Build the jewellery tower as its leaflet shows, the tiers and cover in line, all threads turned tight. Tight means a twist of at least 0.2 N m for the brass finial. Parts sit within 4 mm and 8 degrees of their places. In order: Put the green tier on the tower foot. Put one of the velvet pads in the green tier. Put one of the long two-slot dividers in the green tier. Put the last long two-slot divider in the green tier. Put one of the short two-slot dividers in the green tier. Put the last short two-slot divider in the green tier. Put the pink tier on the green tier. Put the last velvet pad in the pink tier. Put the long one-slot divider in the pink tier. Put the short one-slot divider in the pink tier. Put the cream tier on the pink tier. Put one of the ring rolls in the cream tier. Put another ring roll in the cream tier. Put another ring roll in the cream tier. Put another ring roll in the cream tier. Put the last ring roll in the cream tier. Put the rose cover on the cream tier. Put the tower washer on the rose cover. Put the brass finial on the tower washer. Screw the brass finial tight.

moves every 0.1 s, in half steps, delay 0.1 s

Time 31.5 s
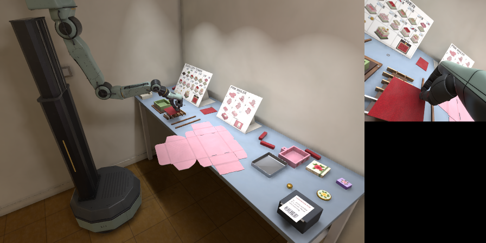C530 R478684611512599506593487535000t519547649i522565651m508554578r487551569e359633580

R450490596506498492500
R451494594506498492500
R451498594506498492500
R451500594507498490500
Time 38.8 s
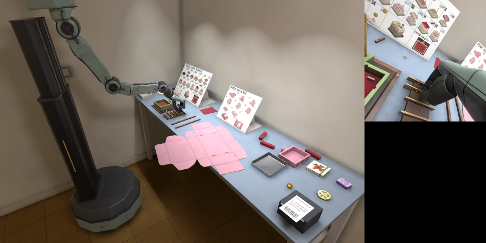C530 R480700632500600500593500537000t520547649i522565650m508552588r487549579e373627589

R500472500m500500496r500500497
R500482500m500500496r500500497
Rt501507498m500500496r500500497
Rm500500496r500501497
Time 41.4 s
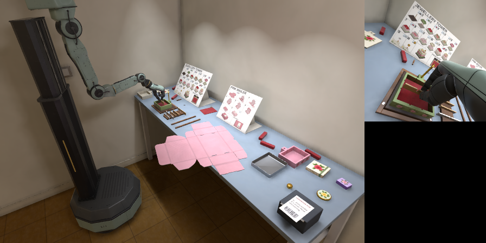C530 R441688659510599504592489537000t519547649i522565650m508554578r487551569e344635585

hold
hold
hold
hold
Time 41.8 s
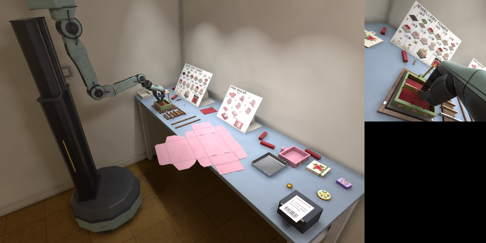C530 R441688659510599504592490537000t519547649i522565650m508554578r487551569e344635585

hold
R500504500
R500510500
R500512500
R500510500
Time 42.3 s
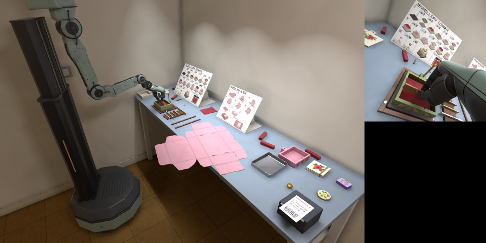C530 R441690659510599504592490537000t519547649i522565650m508554578r487551569e344635585

R500508500
hold
hold
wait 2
R500510500
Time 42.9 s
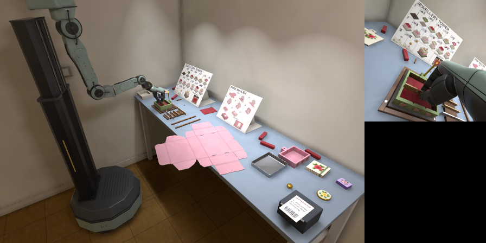C530 R441691659510599504592490537000t519547649i522565650m508554578r487551569e344635585

R500520500
R500520500
R500516500t501505499i501495499
R500510500t500502500i500498500
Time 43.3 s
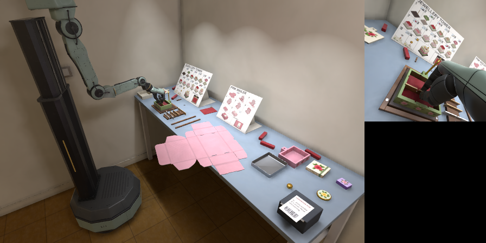C530 R441695659509599504592490537000t519547649i522565650m508554578r487551569e345635585

Rt500499500i500501500
hold
Ri500501499
Rt500499500i500501500
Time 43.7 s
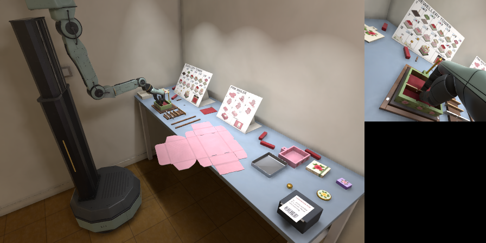C530 R441696659510599504592489537000t519546649i522566651m508554578r487551569e345635585

Rt500497500i499503500
Rt500497500i499503500
Rm500500502r500499503
Rm500499506r500499506
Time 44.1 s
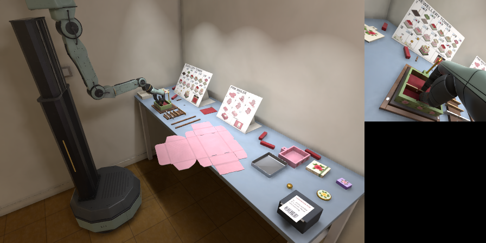C530 R441696659510599504592490537000t519544649i522568650m508554578r487551569e345635585

Ri500501500m500500505r500499507
Rm500499508r500499506
Rr500499504
Rr500499503
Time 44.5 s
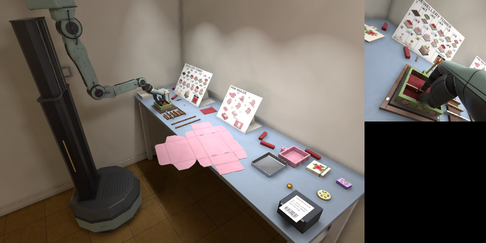C530 R441696659510599504592490537000t519543649i521570650m508553584r487549576e345635585

Rm500500502
R500496500t501499500i500501500
R506486496502500501500
R515474492504500502500t500499500
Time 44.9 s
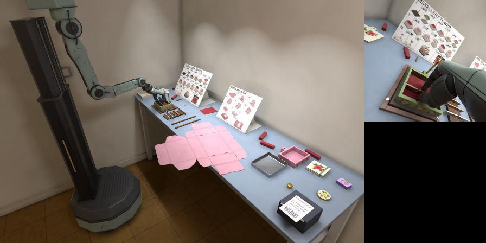C530 R441695659509599505592490537000t519542649i522570650m508552589r487548579e345635585

R539466479509500504500
R563466466514500509500
R579468455516500512500
R582472453517498515500
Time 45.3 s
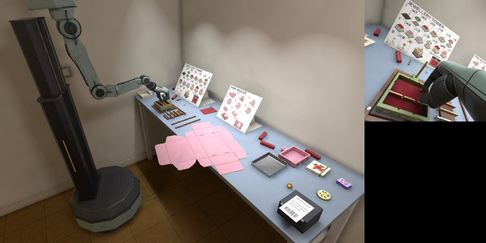C530 R453687653503599514593492536001t519542649i522571650m508552589r487548579e351634586

R587484453518498513500
R588498451518500513500
R585512452518500513500
R581522455516498512500
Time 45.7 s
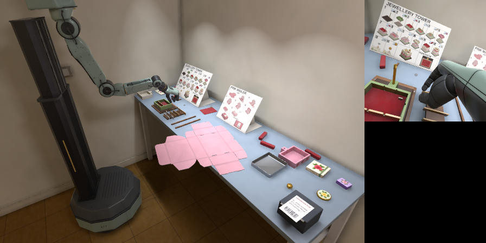C530 R470686644493596526593496537001t519542649i522571650m508552589r487548579e363631587

R573528459513500510500
R561528465512500508500
R543528474509500504500
R522526486505502503500
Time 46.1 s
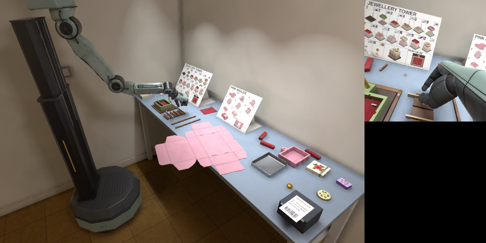C530 R485692636485592537593500538001t519542649i522571650m508552589r487548579e385622585

R506522496
hold
hold
hold
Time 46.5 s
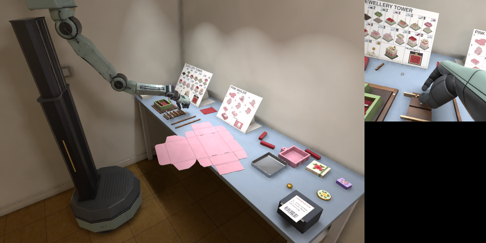C530 R486695635485591538593500537001t519542649i522571650m508552589r487548579e387621585

hold
hold
R500514500
R500528500500498500500
R499530502
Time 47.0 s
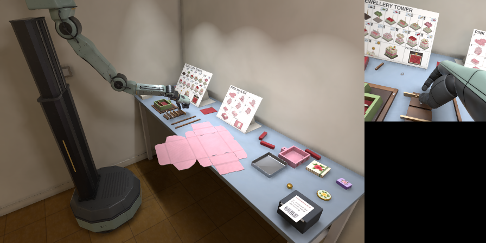C530 R486696635485591538593500537001t519542649i522571650m508552589r487548579e387620585

R500524500
R498514499
hold
hold
